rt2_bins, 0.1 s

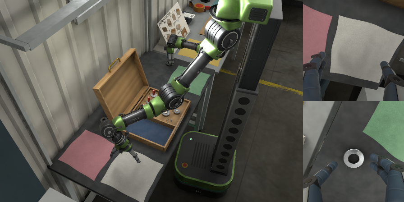R 435 -368 42, 0 0 -100, -47 88 0, 78, tips 0 -48 145, 12 47 147, -12 47 147. L 442 594 105, 0 0 -100, -100 0 0, 126, tips 0 75 145, 12 -74 147, -12 -74 147. Base. Camera 84 1294 1357, 20 -66 -73, -96 -29 0

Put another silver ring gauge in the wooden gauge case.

0 128 128 124 128 127 126 98 128 128 128 128 128 128 128 128 128 128 128 128 128 128 128 0 128 128 128 128 128 128 128 128 128 128 128 128
